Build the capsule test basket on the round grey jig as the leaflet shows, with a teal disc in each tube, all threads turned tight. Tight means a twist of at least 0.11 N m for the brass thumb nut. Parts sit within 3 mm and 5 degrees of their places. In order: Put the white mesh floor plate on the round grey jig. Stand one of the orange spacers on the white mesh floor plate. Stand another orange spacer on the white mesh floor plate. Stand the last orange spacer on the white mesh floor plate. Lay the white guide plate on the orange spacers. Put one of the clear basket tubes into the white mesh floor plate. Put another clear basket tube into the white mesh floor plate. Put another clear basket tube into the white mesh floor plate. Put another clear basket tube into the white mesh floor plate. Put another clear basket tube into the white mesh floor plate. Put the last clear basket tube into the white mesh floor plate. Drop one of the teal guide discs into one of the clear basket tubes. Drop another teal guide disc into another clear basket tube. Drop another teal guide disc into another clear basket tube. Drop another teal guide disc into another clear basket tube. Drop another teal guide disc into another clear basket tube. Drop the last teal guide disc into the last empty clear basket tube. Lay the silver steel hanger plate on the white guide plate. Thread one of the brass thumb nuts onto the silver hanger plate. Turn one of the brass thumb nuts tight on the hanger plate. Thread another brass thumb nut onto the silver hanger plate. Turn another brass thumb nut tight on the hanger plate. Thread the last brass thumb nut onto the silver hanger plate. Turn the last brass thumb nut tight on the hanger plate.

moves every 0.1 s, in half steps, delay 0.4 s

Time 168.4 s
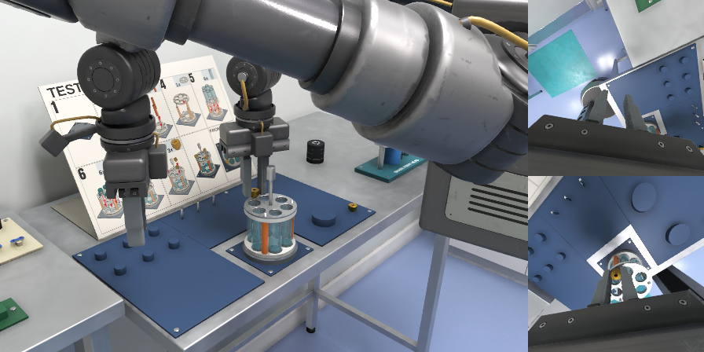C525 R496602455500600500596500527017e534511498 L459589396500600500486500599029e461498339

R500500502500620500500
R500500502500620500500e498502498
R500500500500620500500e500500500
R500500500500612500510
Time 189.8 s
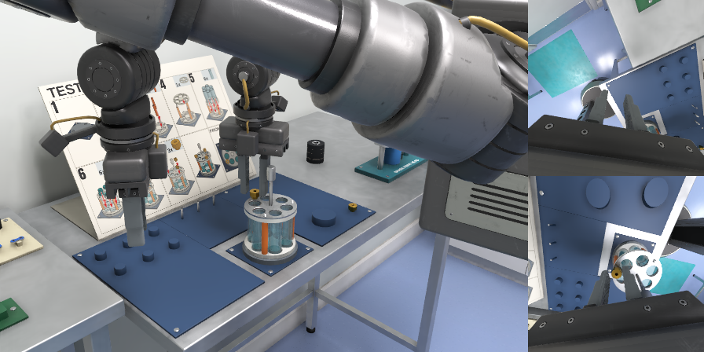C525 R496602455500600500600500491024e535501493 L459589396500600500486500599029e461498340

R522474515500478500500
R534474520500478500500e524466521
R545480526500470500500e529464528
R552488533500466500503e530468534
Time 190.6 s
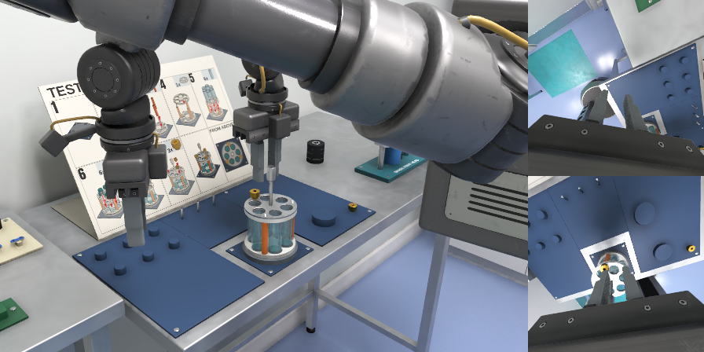C525 R502595459500600500575500566024e540490495 L459589396500600500486500599029e461498340

R562528536500460498500
R562530536500458498500e516506534
R562532536500458500503e517516542
R562534536500460500500e517534557
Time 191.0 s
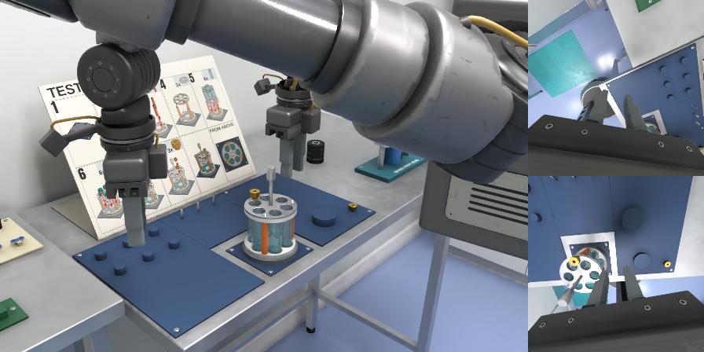C525 R515597466499600500554500584027e546487503 L459589396500600500486500599029e461498339

R560538536500460500500e516550562
R558542535500460500500e516560564
R554546533500460500500e515560556
R551546528500460500500e514562550
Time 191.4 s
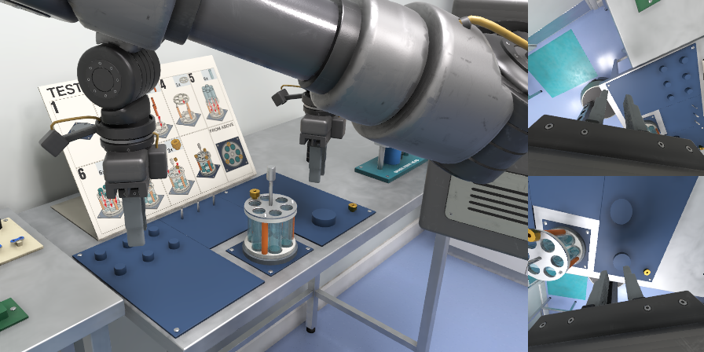C525 R529604474499600500525500597027e550491514 L459589396500600500486500599029e461498339

R541542523500464498500e513556542
R532534518500472500500e514552536
R523526513500482500500e511544526
R515518510500488500500e511534524
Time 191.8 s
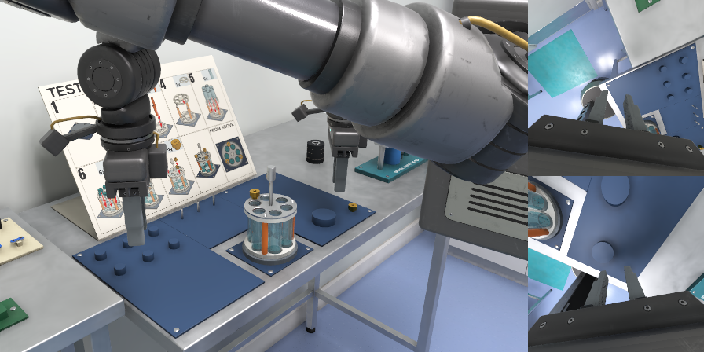C525 R539611481499600500501500600030e553500524 L459589396500600500486500599029e461498339

Re505520511
R502504500
hold
hold
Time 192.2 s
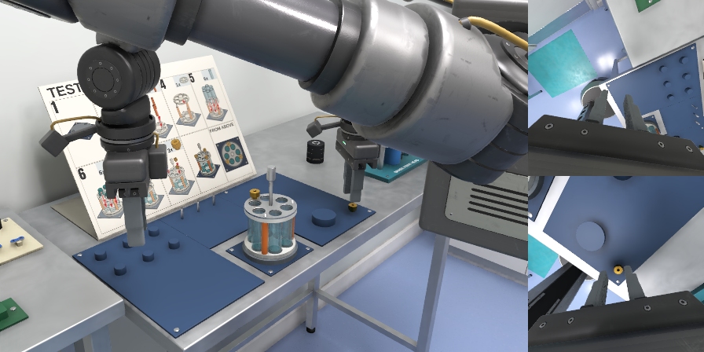C525 R546618485500600499480501598030e555510531 L459589396500600500486500599029e461498339

hold
R500510502
R500522502
R500528502
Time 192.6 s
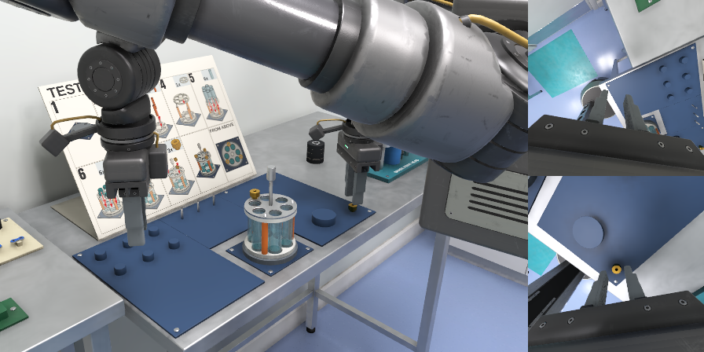C525 R547620485500600499478501597030e556513533 L459589396500600500486500599029e461498340

R500524502
R500514500
hold
hold
